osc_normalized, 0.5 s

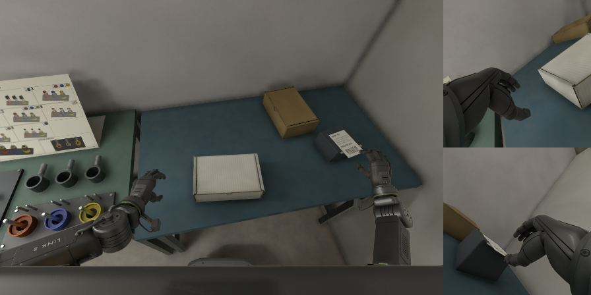R 475 -494 107, 86 -2 -51, 51 0 86, 39, tips 13 13 105, 18 65 106, 3 65 106, -10 66 102, -23 67 91. L 365 191 119, 36 -19 -91, -93 3 -37, 47, tips 13 -9 105, 18 -70 106, 4 -69 105, -10 -70 103, -23 -71 92. Base. Head 0 56. Camera 122 0 704, 56 0 -83, 0 -100 0

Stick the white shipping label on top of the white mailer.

[0.047, -0.010, -0.029, 0.003, -0.001, -0.011, 0.07, 0.000, 0.009, 0.000, 0.000, -0.012, 0.000, 0.000, -0.013, 0.000, 0.000, -0.014, 0.000, 0.000, -0.013, 0.000, 0.001, 0.000, 0.000, 0.000, 0.000, 0.000, -0.19, 0.000, 0.000, 0.000, 0.000, 0.000, 0.000, 0.000, 0.000, 0.000, 0.000, 0.000, 0.000, 0.000, 0.000, 0.000, 0.000, 0.000, 0.000, 0.000, 0.000]
